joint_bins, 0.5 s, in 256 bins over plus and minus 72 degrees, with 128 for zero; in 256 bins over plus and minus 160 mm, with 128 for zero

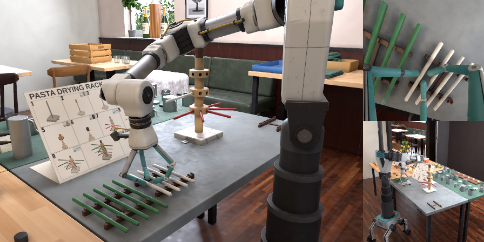R joints 78 16 -107 91 -103 77 15, 407 21 2, -5 -11 -99, -44 -89 12, 22, tips 0 -18 167, 15 9 167, -15 9 167. Torso joints 368. Base. Camera 81 817 470, 26 -92 -29, -96 -27 -1

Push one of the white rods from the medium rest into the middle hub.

127 128 128 127 128 128 128 10 128 131 128 123 125 128 133 125 128 128 128 128 128
